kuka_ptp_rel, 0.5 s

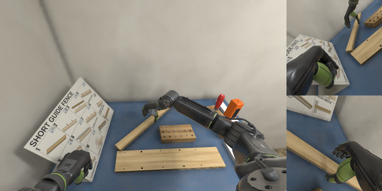R joints 36 50 -40 85 57 -53 1, 554 -318 855, 0 -1 -100, 94 34 0, 62, tips 15 8 124, 21 85 126, 4 85 125, -13 86 122, -28 88 109. L joints 5 13 -27 135 15 -80 4, 380 36 938, 21 -16 -97, -79 55 -26, 0, tips 21 -44 80, 17 -48 124, 6 -44 75, -10 -40 67, -22 -38 60. Torso joints 467. Base. Camera 99 -41 1448, 69 -35 -63, -45 -89 0

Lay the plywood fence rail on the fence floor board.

; hold
